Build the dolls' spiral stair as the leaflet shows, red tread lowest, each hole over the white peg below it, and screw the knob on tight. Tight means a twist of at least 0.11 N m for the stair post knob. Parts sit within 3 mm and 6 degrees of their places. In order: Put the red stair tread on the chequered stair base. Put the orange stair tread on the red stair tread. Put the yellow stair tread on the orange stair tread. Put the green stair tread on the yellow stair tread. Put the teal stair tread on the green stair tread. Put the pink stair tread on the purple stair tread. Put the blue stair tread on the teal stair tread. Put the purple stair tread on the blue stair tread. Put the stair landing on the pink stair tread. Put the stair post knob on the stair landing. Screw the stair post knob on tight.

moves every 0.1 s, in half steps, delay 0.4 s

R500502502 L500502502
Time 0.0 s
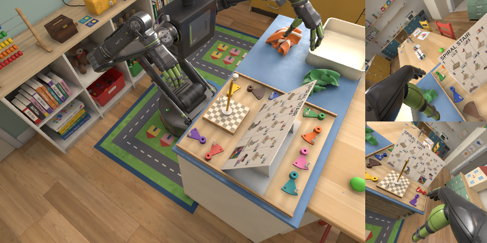C557 R479667417499600500571501430096t515488623i521606624m504606625r487607622l472604602e403666446 L607653444500600500428500569096t515512623i521394624m504394625r487393622l472396602e594646526

hold
R504504501501502496500
R510508498502504491500e498508500
R515512494505508488500e496510501
R521514493506510484500e498516499
R529518493507510480500e499522496
R532518494509508477500e499524496
R534514496509508479500e502524491
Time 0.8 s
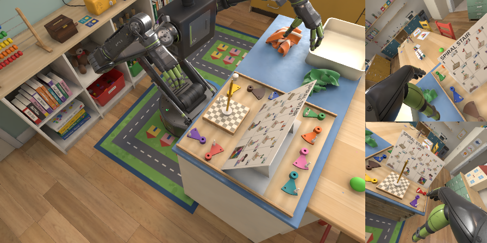C557 R479668417502600501571499429096t515488623i521606624m504606625r487607622l472604602e403668445 L607653444500600500428500569096t515512623i521394624m504394625r487393622l472396602e593645526

R534512496508508482500e504518491
R531512499506506484500e502516493
R525508502507504486500e502516493
R517504502504502491500e503510495
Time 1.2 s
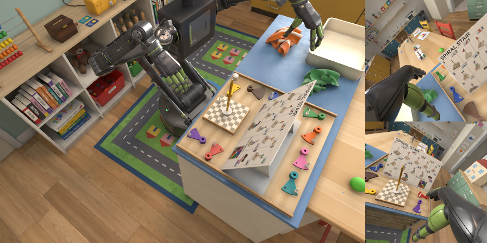C557 R486672415517598507565494424096t515488623i521606624m504606625r487607622l472604602e403672445 L607653444500600500428500569096t515512623i521394624m504394625r487393622l472396602e593645526

Re501502498
hold
hold
hold
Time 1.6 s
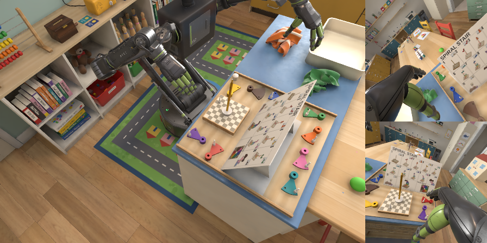C557 R493674415530595511560491421096t515488623i521606624m504606625r487607622l472604602e404676443 L607653444500600500428500569096t515512623i521394624m504394625r487393622l472396602e593646526

R500502502
hold
R501502504
hold
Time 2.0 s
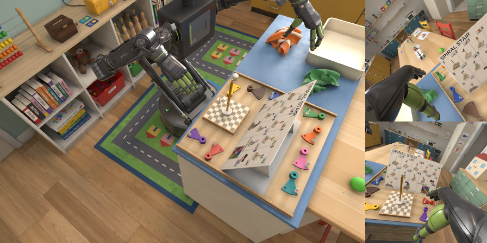C557 R494674415531594511560490420096t515488623i521606624m504606625r487607622l472604602e404676443 L607653444500600500428500569096t515512623i521394624m504394625r487393622l472396602e594645526

R501502504
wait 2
B500499501
B500492504
R500502502 B501481509
B501469514
B501459519
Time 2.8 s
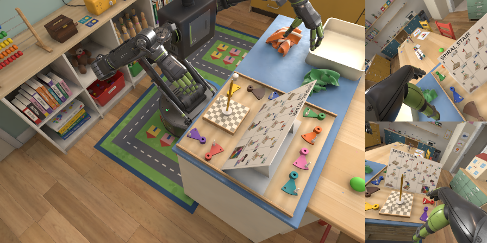C557 R494674415531594511560490420096t515488623i521606624m504606625r487607622l472604602e404676443 L607653444500600500428500569096t515512623i521394624m504394625r487393622l472396602e594645526

B502451523
B502448525
B502448524
L503502505 B502451523
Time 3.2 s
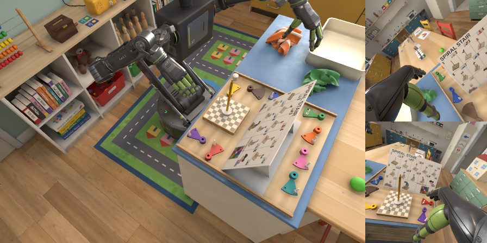C557 R492673410531594512562490422096t515488623i521606624m504606625r487607622l472604602e401676435 L605653442500600500426500567096t515512623i521394624m504394625r487393622l472396602e589645523

B502458520
R503500503500500500500 B501467516
R503500505 B501478510
B501490505
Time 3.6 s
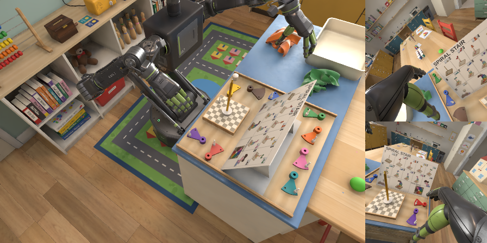C557 R486674393530594514567490426096t515488623i521606624m504606625r487607622l472604602e394676412 L596653432500600500421500562096t515512623i521394624m504394625r487393622l472396602e575645513

hold
hold
hold
hold
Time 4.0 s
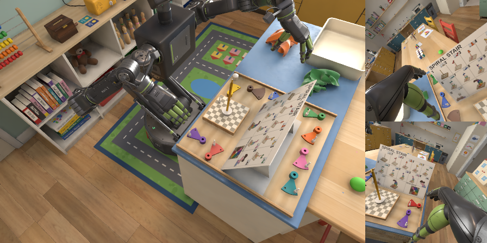C557 R484674381530594516571490430096t515488623i521606624m504606625r487607622l472604602e391676396 L592653426500600500418500558096t515512623i521394624m504394625r487393622l472396602e567646506

hold
hold
hold
hold
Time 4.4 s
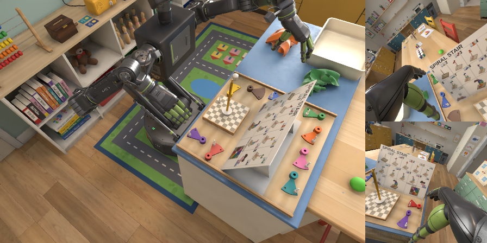C557 R485674382529594516571490430096t515488623i521606624m504606625r487607622l472604602e391676395 L593653427500600500418500558096t515512623i521394624m504394625r487393622l472396602e567646506

Rr500499500
Ri501500500m501500500r500482501l500495503
Ri502500500r501452490l503467506
Ri502500500m502500500r502438461l507440489
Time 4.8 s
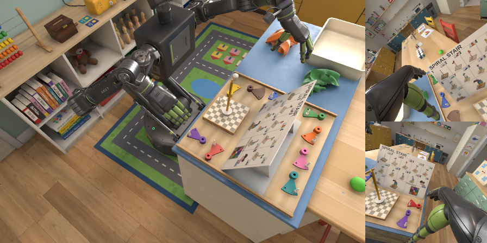C557 R484674381529594516571490430096t515488623i521606624m504606625r487607622l472604602e391676396 L592653426500600500418500558096t515512623i521394624m504394625r487393622l472396602e567645505

Rr502456449l507442460
Rr501482461l502470455
Rr501498481l500494469
Rl501502489
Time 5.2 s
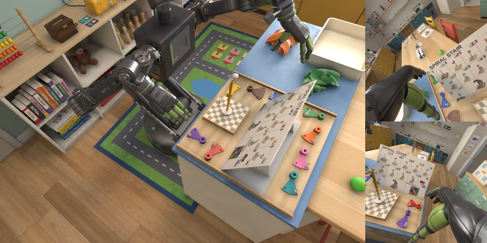C557 R484674381529594516571490430096t515488623i522605624m505606625r488585622l473594607e391676396 L592653426500600500418500558096t515512623i521394624m504394625r487393622l472396602e567645505

R502504500t500504501i501494501m500495500r500500495l501501496
R511516493t500512501i501485501m500488500
R525532483502498500500t500511501i500486501m500488500
R542554469504494501500t500513500i500489500m500488500
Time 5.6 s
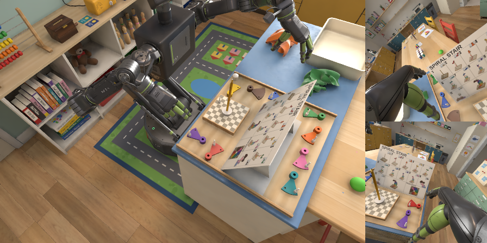C557 R484674381529594516571490430096t515488623i523606624m506606625r489540572l478538567e391676396 L592653426500600500418500558096t515512623i521394624m504394625r487393622l472396602e567645505

R557572457504492501500t500510500i500496500m500490500
R566584450506490500500t500506500i500496500m500495500
R569588448509488502500i500500499m501500500 L500502502
R571590447509488502500t500508500i500496500m500497500r500500499l500500499
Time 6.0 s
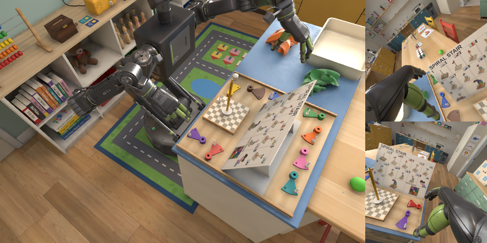C557 R487677379529594517571490430081t515498624i524592626m506596625r490540566l479539560e391676395 L592653426500600500418500558096t515512623i521394624m504394625r487393622l472396602e567645505

R571590447507488502500t500502500i500499500m500497500r501500500
R561586454504490501500t500508500i500495501m500495500r500500499
R549580465504492501500t500497500i500501500m500499500r500500501l501500500
R528568481502494501500i500501500
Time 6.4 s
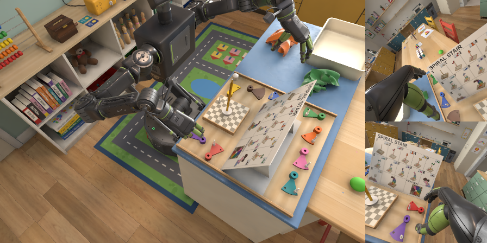C557 R500695369526593524577495436066t515506624i524587625m506588625r490540566l479539560e400679389 L592653426500600500418500558096t515512623i521394624m504394625r487393622l472396602e567645505

R513552493m500501500
R502530500m500501500
hold
hold
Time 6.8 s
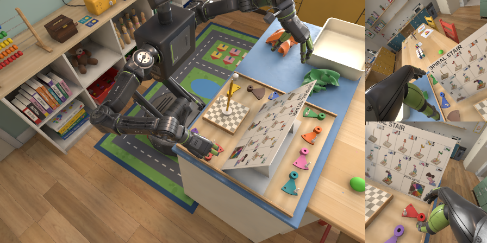C557 R512711360522593531581500442057t515512624i524584626m506584625r490540566l478539559e413688382 L592653426500600500418500558096t515512623i521394624m504394625r487393622l472396602e567645505

hold
hold
hold
R499498502
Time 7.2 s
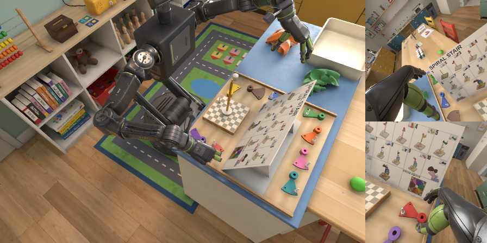C557 R514721358521592532582501443063t515508624i524586626m506585625r490540567l479539559e414690381 L592653426500600500418500558096t515512623i521394624m504394625r487393622l472396602e567645505

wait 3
R499526502t500511500i500490500m500489500
R495550503t500512500i500488500m500488500
R495554503t500512500i500489500m500488500
R497544503t500510500i500487500m500488500
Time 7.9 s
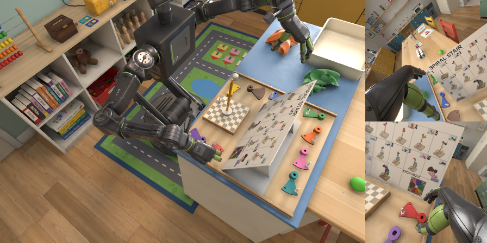C557 R514721358521593532582501443063t515508624i524586626m506585625r490540567l479539559e414689382 L592653426500600500418500558096t515512623i521394624m504394625r487393622l472396602e567645505

R499530502t500510500i500487500m500488500
R499518502t500510500i500489500m500492500
Rt500509500m500494500
R499504502t500503499i499498499m500498499r500500499
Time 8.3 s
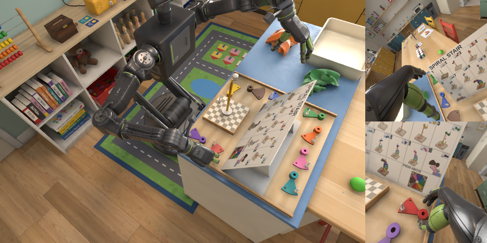C557 R514727358521593532582501443043t515517625i524576626m506575625r490540567l479539559e412690382 L592653426500600500418500558096t515512623i521394624m504394625r487393622l472396602e567645505

Rt500508497i499496498m500495497r500500497l500500498
Rt500512495i499494497m500493496
Rt500512496r500500497l501500497
Rt500514497i499493499m499493498r500500497
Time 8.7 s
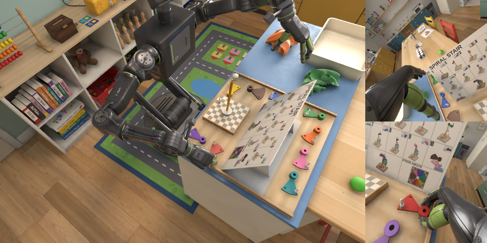C557 R513733358521593531582500443024t515526625i524564626m506565626r490540567l479539559e412691382 L592653426500600500418500558096t515512623i521394624m504394625r487393622l472396602e567645505

Ri499494499r500500497l501500498
Rr500500497l500500498
R500488502
R500466502r500500497l500500498
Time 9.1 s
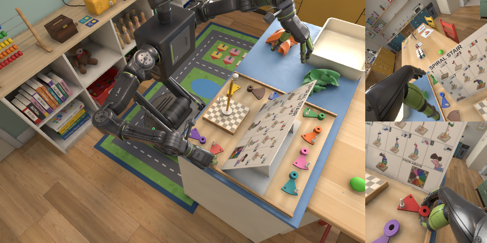C557 R513733358521593531582501443022t516526624i524563625m507564625r490540564l479539557e412691382 L592653426500600500418500558096t515512623i521394624m504394625r487393622l472396602e567645505

R503434503500496500500
R504406507500490500500r500501498l500501498
R509396518500476500500e533490485
R519400534500458500500
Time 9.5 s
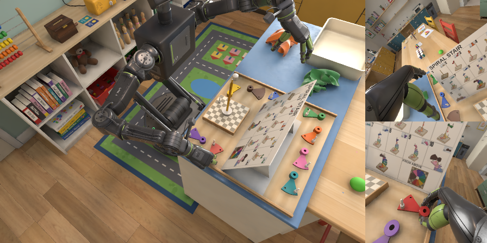C557 R513731358521593532582501443022t515526624i524563626m506564625r490540560l479540554e412691382 L592653426500600500418500558096t515512623i521394624m504394625r487393622l472396602e567645505

R528412553500444500500r500501499l500501499
R535424565500440500500
R537434573500440500500
R538436579500440500500r499501499l500501499
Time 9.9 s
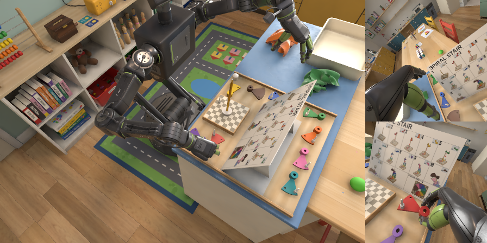C557 R515711360517592534589501454022t515526624i524563626m506564625r490540558l479541552e416689381 L592653426500600500418500558096t515512623i521394624m504394625r487393622l472396602e567645505

R538440579500440500500
R540440579502440500500
R541440580502440500500r500502499e607462508
R539440581500442500500
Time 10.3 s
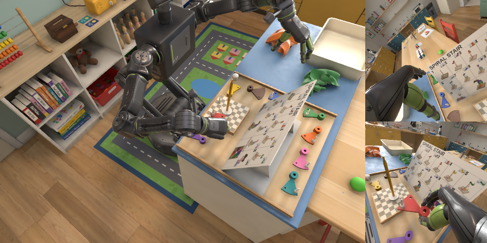C557 R522695375500592539600501498022t515526624i524563626m506564625r490541557l478541551e434689376 L592653426500600500418500558096t515512623i521394624m504394625r487393622l472396602e567645505

R537440581498442500500e602446528
R539442583500440500500e598430537
R539446581500446500500e583422543
R533452574500460500500e566432543
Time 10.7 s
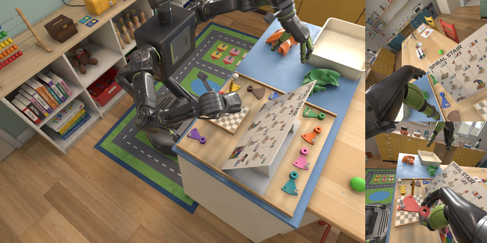C557 R530683389485592537593500537022t515526624i524563626m506564625r490542556l478542551e457683377 L592653426500600500418500558096t515512623i521394624m504394625r487393622l472396602e567645505

R524474556500476500500e543460532
R513502534500490500500
R503516514
R499512504502500500500
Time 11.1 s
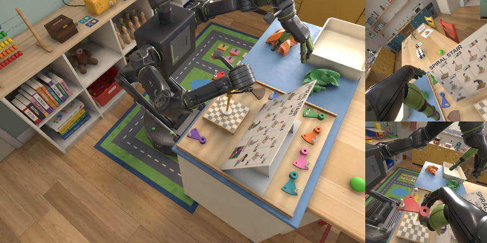C557 R539669408470592526566501575022t515526624i524563626m506564625r490543556l478542551e477669384 L592653426500600500418500558096t515512623i521394624m504394625r487393622l472396602e566645505

hold
hold
hold
hold
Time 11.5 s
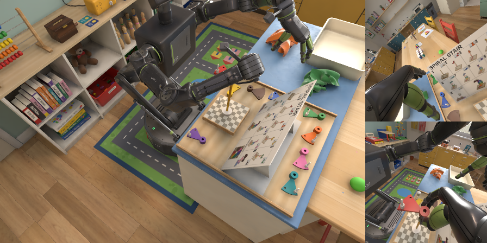C557 R541668414468592523560501580022t515526624i524563626m506564625r490543556l478542551e483665388 L592653426500600500418500558096t515512623i521394624m504394625r487393622l472396602e566645505

hold
R500502500
hold
R499502502
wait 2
R499504502
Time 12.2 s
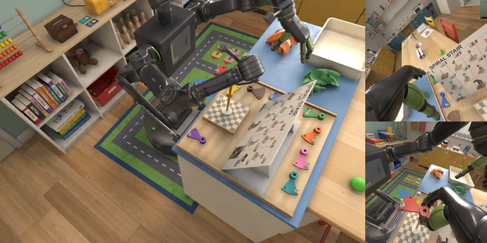C557 R541668414468592524560500580022t515526624i524563626m506564625r490543556l478542551e483666388 L592653426500600500418500558096t515512623i521394624m504394625r487393622l472396602e566645505

R500508502
R500512500
R499516502
R499518502
R499518502
R499520502
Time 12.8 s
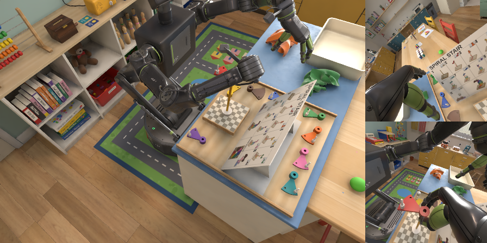C557 R541669414468592524560500580022t515526624i524563626m506564625r490543556l478542551e483666388 L592653426500600500418500558096t515512623i521394624m504394625r487393622l472396602e566645505

R499522502
R499524502
R499528502
R499538502
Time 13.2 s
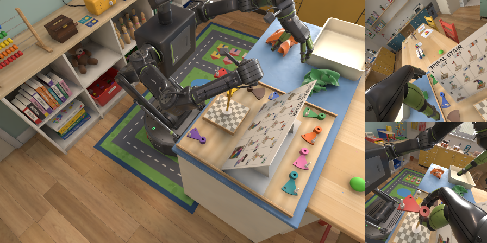C557 R541673414468592524560500580022t515526624i524563626m506564625r490543556l478542551e482668387 L592653426500600500418500558096t515512623i521394624m504394625r487393622l472396602e566645505

R500548502
R500558502e487528491
R498562500e483528490
R498566500
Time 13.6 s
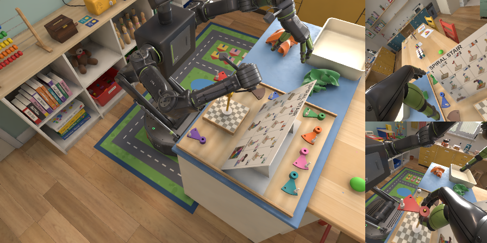C557 R541678414468592524560500580022t515526624i524563626m506564625r490543556l478542551e481672385 L592653426500600500418500558096t515512623i521394624m504394625r487393622l472396602e566645505

R500568502
R500568502
R499564502500502500500
R499560502
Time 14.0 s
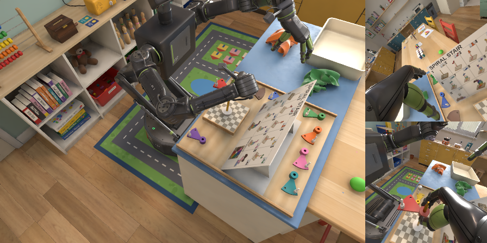C557 R541688414468592524560500580022t515526624i524563626m506564625r490543556l478542551e478678383 L592653426500600500418500558096t515512623i521394624m504394625r487393622l472396602e566645505

R499552502
R500542502
R498530500e498506499
R498518500
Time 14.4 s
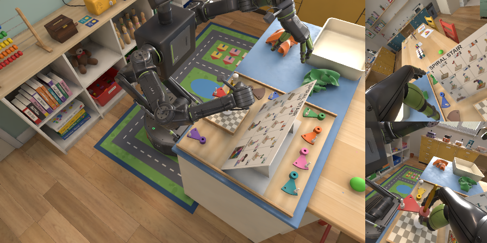C557 R541704414468592524560500580022t515526624i524563626m506564625r490543556l478542551e475687382 L592653426500600500418500558096t515512623i521394624m504394625r487393622l472396602e566645505

hold
hold
R500500502
hold
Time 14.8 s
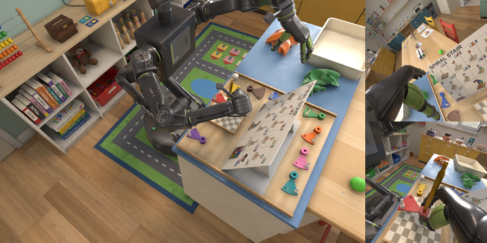C557 R541713414468592524560500580022t515526624i524563626m506564625r490543556l478542551e473691382 L592653426500600500418500558096t515512623i521394624m504394625r487393622l472396602e566645505

R499500502500500498500
R499502502499500496500
R498508500
R498512500
R500512502
